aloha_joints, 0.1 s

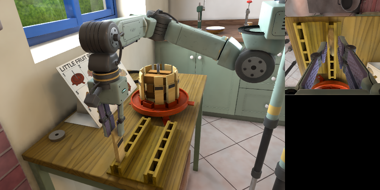R joints 10 108 -82 101 -71 94 4, 584 333 929, 0 0 -100, 100 -2 0, 22. Torso joints 607. Base. Camera 329 721 1259, 35 -82 -46, -93 -36 -7
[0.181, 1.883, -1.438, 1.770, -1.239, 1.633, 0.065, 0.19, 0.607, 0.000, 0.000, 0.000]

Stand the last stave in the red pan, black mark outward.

[0.181, 1.880, -1.441, 1.773, -1.244, 1.629, 0.066, 0.01, 0.607, 0.000, 0.000, 0.000]
